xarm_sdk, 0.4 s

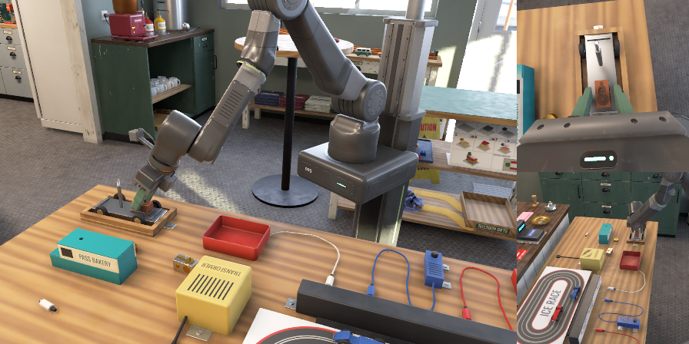R 682 -151 57, 25 -44 -86, -87 -50 0, 38. Base. Camera 1031 675 547, -59 -68 -43, -76 65 2
arm.set_servo_cartesian([682.0, -151.5, 56.7, 179.7, -30.6, -59.9])
arm.set_gripper_position(292)
base.move(0.0, 0.0, 0.0)

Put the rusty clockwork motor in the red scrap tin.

arm.set_servo_cartesian([682.1, -151.0, 52.2, 179.9, -30.7, -60.0])
base.move(-0.1, 0.2, 0.0)
